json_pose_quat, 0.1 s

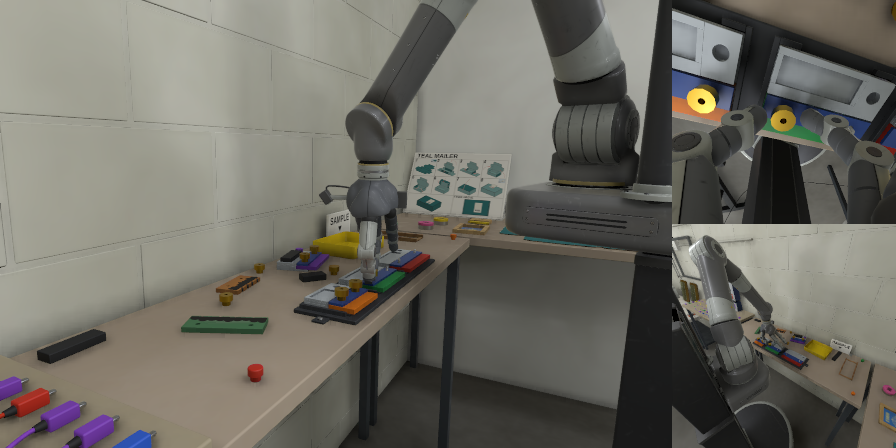R 375 258 854, 2 -5 -100, 46 -89 5, 32, tips 0 -29 176, 30 124 158, 0 27 178, -30 123 158. Base. Camera -129 963 1085, 64 -75 -17, -76 -65 1
{"arm": {"position": [0.375, 0.258, 0.854], "rotation": [0.025, 0.971, 0.236, 0.006], "gripper": 0.032, "thumb": [0.000, -0.029, 0.176], "index": [0.030, 0.124, 0.158], "middle": [0.000, 0.027, 0.178], "ring": [-0.030, 0.123, 0.158]}, "base": [0.000, 0.000, 0.000]}

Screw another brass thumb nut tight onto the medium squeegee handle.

{"arm": {"position": [0.375, 0.257, 0.855], "rotation": [0.023, 0.888, 0.460, 0.011], "gripper": 0.033, "thumb": [0.000, -0.029, 0.175], "index": [0.030, 0.124, 0.157], "middle": [0.000, 0.026, 0.178], "ring": [-0.030, 0.124, 0.157]}}
